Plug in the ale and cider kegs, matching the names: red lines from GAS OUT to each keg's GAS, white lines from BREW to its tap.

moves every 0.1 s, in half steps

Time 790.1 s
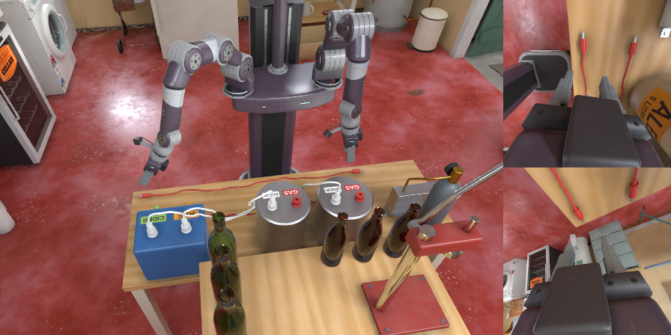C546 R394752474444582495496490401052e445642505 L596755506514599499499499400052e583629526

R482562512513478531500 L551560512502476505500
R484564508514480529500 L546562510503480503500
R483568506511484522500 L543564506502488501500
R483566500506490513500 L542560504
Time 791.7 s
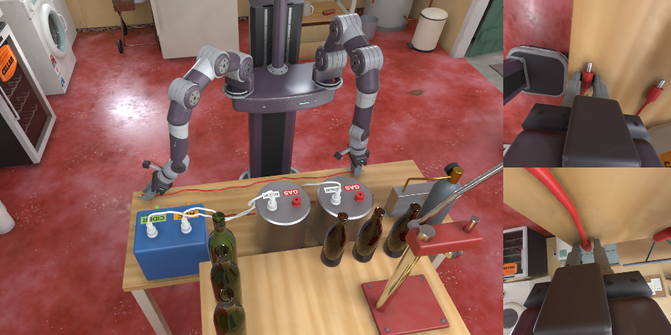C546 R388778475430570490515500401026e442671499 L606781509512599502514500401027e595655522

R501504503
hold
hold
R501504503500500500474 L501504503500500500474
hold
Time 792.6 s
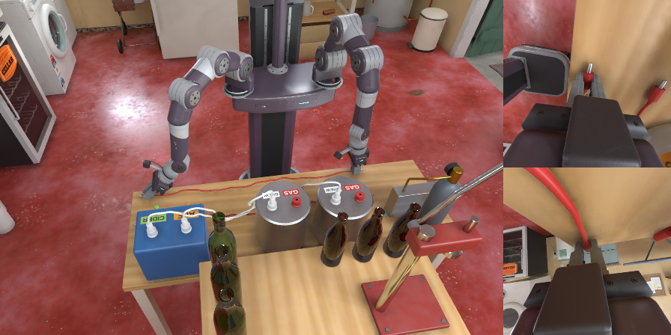C546 R388778475429570489515500401016e442672499 L606781510512599503514501401017e595655521

hold
hold
R508466507 L502484496499502497500
R519430512499500497500 L503466499501506498500
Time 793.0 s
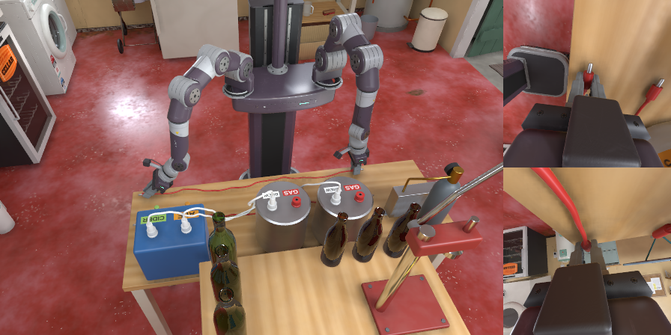C546 R389776475430570489515500401016e442670499 L606780510513599502514500401017e594655522

R542412504493508491500 L502456505504512500500
R566418497488518482500 L503460508507518503500
R586424485486524475500 L504470506512522503500
R595430478485526472500 L506476502512524503500
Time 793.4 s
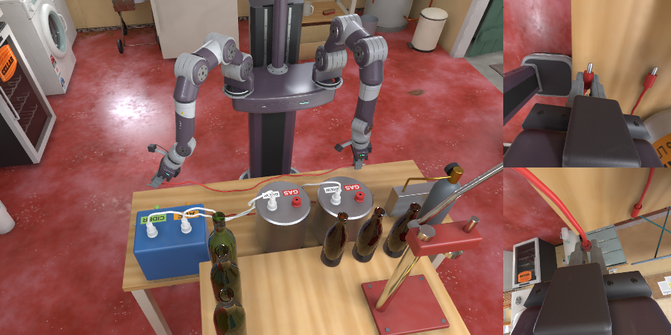C546 R404758474438578490502490401016e450650501 L607772510512599506500506400017e595646519

R599434475483526472500 L507480499512526503500
R598436477483526474500 L509480495512526503500
R597436479483528474500 L512486492511526505500
R600434478483528474500 L513492488509526504500
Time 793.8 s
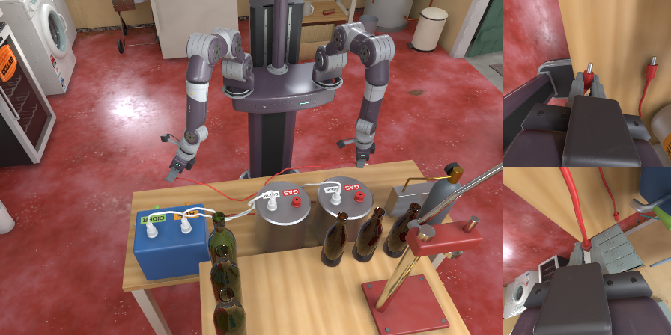C546 R424744469451587490481479404016e461634503 L609768508511599511481513403017e598642513

R601436478483528474500 L516496487509526506500
R604440484483528474500 L514496486507526505500
R606444489483528474500 L514496486507528505500
R607446492482528475500 L515496484507528505500
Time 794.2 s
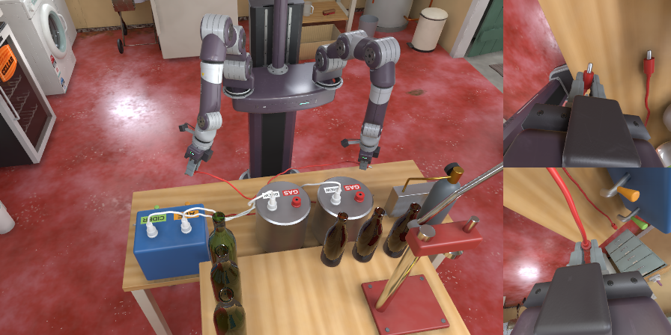C546 R445732465465593487459472413016e472622509 L612768505510598515462517409017e601642510

R610448495482528475500 L518496483504528506500
R611452497481528477500 L518496482502528505500
R611456502479526477500 L518496483502528505500
R612462506479526477500 L518498483502528505500
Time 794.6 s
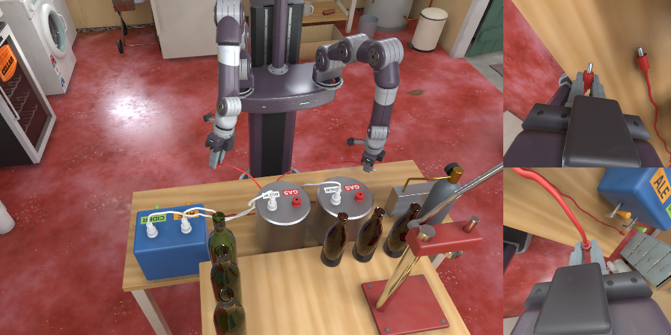C546 R468723465476595479439468428016e481614518 L615768501509599515444517419017e603643509

R610466510479528477500 L520498482500528504500
R611468515479528478500 L520498482498526506500
R610468516477526478500 L518496482498526506500
R609470518477526478500 L518496482496528505500
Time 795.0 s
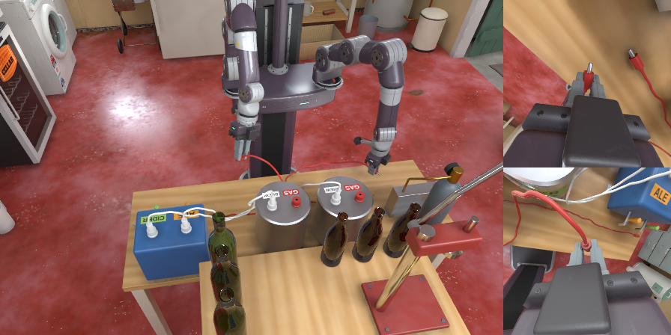C546 R490716467484593468422468447016e489610529 L620767497507599512429514431017e606643510

R607472518477526478500 L518498482494528504500
R605474517477524478500e525494538 L518500482494528504500
R604474514476524475500e524496531 L518500482494528504500
R602476509476524475500e521504528 L519498480492526503500e508502501
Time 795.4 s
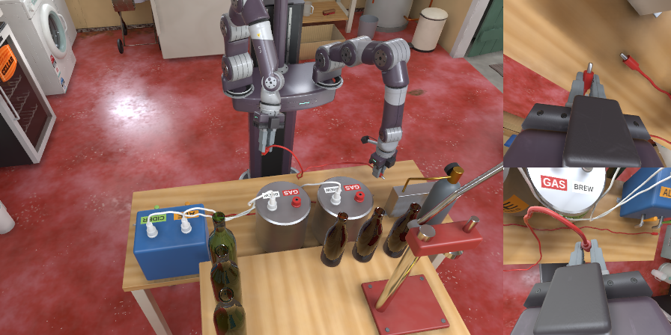C546 R512711470491588454409473467016e494608537 L624768493506600506416508447017e609644510

R599478495475524477500 L519500480490526503500e516504504
R593480477475522477500 L518500482490526503500
R574486450476522475500 L518500482490526503500
R553494427476522473500 L518500477488526502500
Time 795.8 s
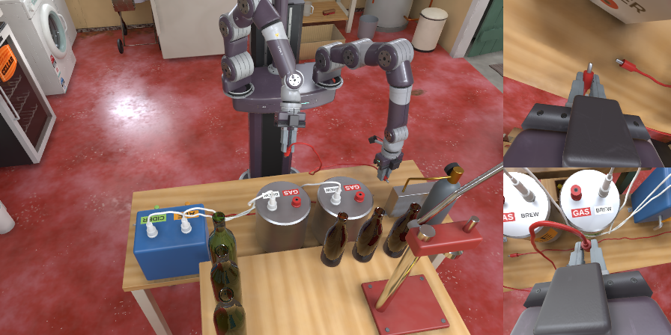C546 R529708463495581441402485487016e500613538 L628768488504600499407504463017e612645511

R530500411476522475500 L518500477488526502500
R515504405475520477500 L515500478489526500500
R504506405480516481500 L512500475489524500500
R501506408486510488500 L510500470491520501500
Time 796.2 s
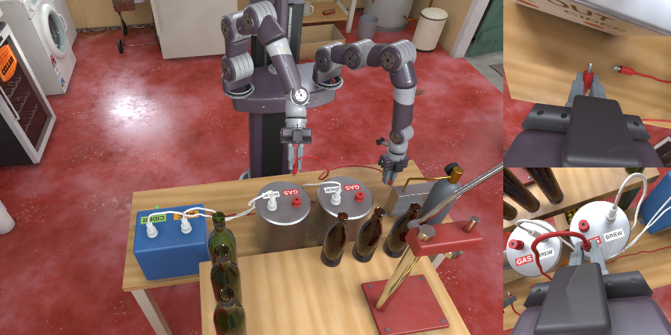C546 R533709444498573431400498501016e504622529 L631769483503599490402501479017e615646512

R501506408492504493500 L510500465494514500500
R501506412 L509498463496510498500
R499504444 L504498474
R497498480 L500496489
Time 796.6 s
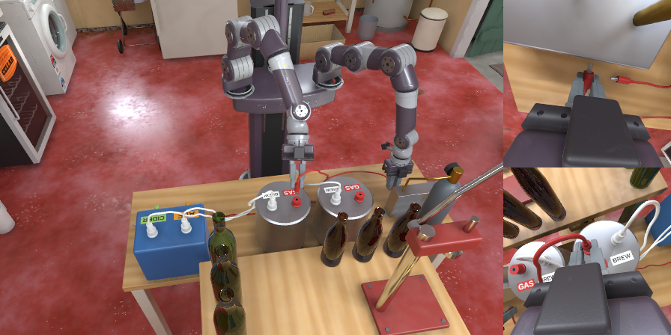C546 R533711429498571430400500502016e507628518 L633769476502599489401501485017e615649511

hold
R498494504
hold
hold
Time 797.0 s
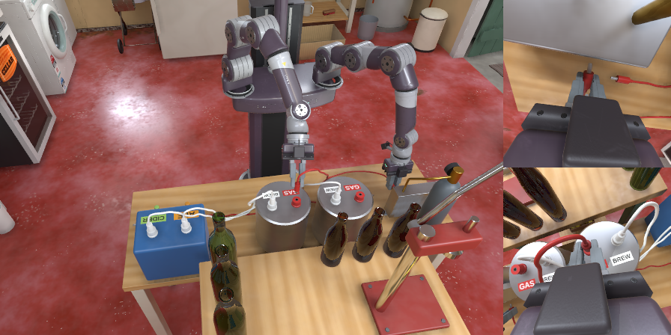C546 R533711429499571430400500502016e507628518 L633769477503599488401501485017e615649511

R496500498
R496500500 L496498500
hold
hold
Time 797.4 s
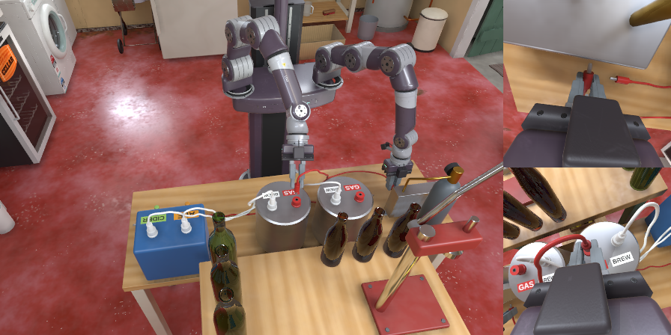C546 R533711429499571430400500502016e507628518 L633769476503599488401501485017e615649511

R497498501
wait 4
R501518498498500499500 L508504490
R504534495 L518510482
R503528497498500499500 L517508485
